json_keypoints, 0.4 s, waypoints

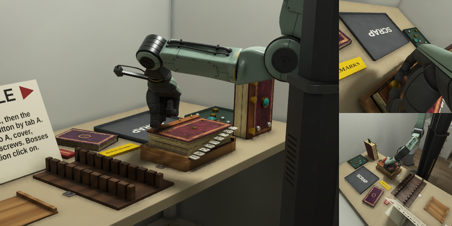R 432 288 91, 0 1 -100, 89 -46 0, 6, tips 22 38 128, 24 73 130, 8 54 76, -13 51 67. Base. Camera -1068 545 535, 95 -18 -26, -18 -98 1
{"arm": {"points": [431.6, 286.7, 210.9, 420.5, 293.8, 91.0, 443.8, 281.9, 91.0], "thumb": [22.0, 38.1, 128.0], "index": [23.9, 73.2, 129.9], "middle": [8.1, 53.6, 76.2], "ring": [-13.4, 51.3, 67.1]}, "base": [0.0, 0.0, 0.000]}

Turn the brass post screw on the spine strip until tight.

{"arm": {"points": [430.2, 289.5, 210.6, 425.2, 298.9, 90.7, 434.0, 280.9, 90.6], "thumb": [23.6, 45.8, 125.2], "index": [24.9, 66.7, 126.9], "middle": [8.1, 53.1, 76.4], "ring": [-13.4, 51.1, 67.6]}, "base": [0.1, 0.0, 0.000]}
